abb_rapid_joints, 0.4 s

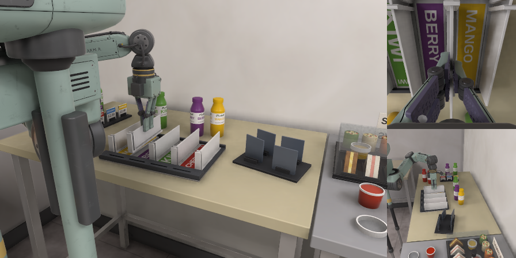R joints -75 104 66 130 -117 -99 117, 548 38 934, 0 0 -100, -5 100 0, 3. Torso joints 592. Base. Camera -177 -479 1241, 84 41 -34, 44 -90 1
MoveAbsJ [-75.4,103.8,65.7,130.3,-116.5,-98.9,117.4], vmax, fine, tool0;
g_MoveTo 2.7;
Set_torso [591.9];
Set_base [0.0,0.0,0.0];

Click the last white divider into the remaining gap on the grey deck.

MoveAbsJ [-75.3,103.2,66.6,130.9,-115.5,-98.4,117.1], vmax, fine, tool0;
g_MoveTo 0.0;
